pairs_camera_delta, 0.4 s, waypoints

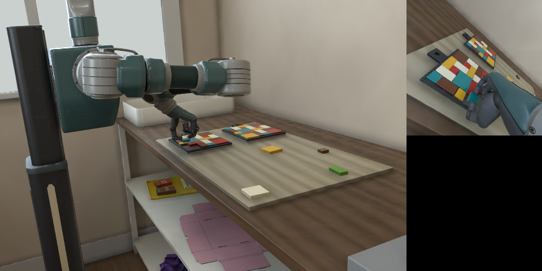R -62 18 1350, 7 96 26, 90 -17 40, 11, tips 18 29 107, 18 64 108, 6 45 62, -10 43 56, -22 41 50. Base. Camera 400, -7 -96 -25

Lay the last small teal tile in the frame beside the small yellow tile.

position x=-3 y=+3 z=+2 rotation rx=+0.2 ry=+0.2 rz=+0.3 grip=-11 thumb thumb_x=+0 thumb_y=+8 thumb_z=-4 index index_x=+0 index_y=-9 index_z=-4 middle middle_x=+0 middle_y=-1 middle_z=+1 ring ring_x=+0 ring_y=+0 ring_z=+0 little little_x=+0 little_y=+0 little_z=+0 | base forward=+0 left=+0 turn_left=+0.0
